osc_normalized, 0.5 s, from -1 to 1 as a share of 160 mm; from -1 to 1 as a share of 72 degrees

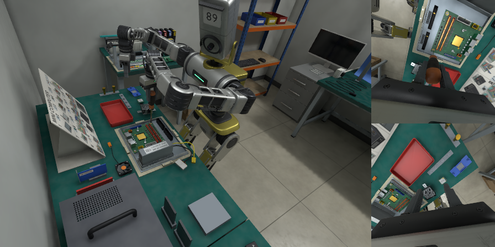R 341 -330 220, 0 0 -100, -50 -87 0, 52. L 300 -107 189, 1 0 -100, 99 14 1, 28. Base. Camera 677 675 777, -47 -60 -64, -84 52 13

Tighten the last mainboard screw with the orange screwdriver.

[0.000, 0.000, 0.000, 0.000, 0.000, 0.000, 0.05, -0.005, -0.004, 0.028, 0.003, -0.003, 0.506, 0.66, 0.000, 0.000, 0.000]
